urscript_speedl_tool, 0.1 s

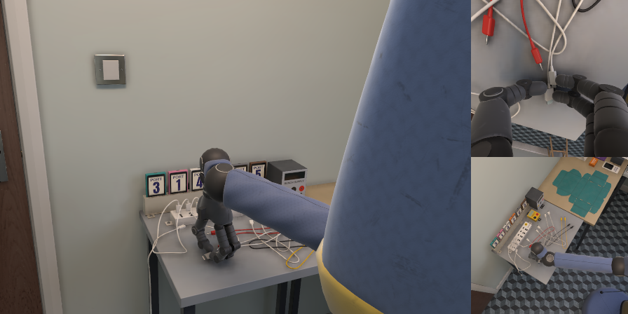R -38 595 950, 0 100 0, 70 0 -72, 10, tips 0 -16 157, 15 19 159, -15 16 159. Base. Camera 602, 1 31 95, 100 -4 0

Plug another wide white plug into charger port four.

speedl(in_tool([-0.085, -0.001, 0.013, 0.00, 0.00, 0.00]), a=5)
rq_move(243)
set_thumb([0.000, 0.009, 0.002])
set_index([0.000, -0.011, 0.000])
set_middle([0.000, -0.009, 0.002])
set_base([0.000, 0.000, 0.00])
